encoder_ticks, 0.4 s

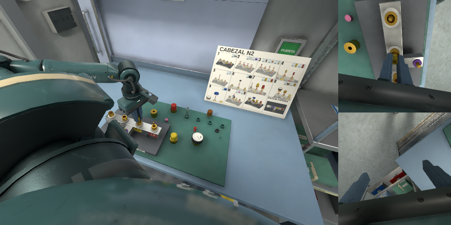R joints 116 56 -94 121 -68 98 -114, 358 -214 330, 0 0 -100, 0 100 0, 110. L joints 97 106 -113 127 -102 79 -60, 262 440 120, -1 1 -100, -99 -14 1, 10. Torso joints 494. Base. Head 47 46. Camera 84 59 563, 47 51 -72, 73 -68 0
3370,2690,979,3428,1271,3160,749,110,3156,3252,761,3489,891,2946,1370,10,494,0,0,2048,2585,2569

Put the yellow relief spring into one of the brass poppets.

3370,2690,979,3428,1272,3160,749,110,3151,3252,756,3488,887,2938,1371,8,494,0,0,2048,2584,2569
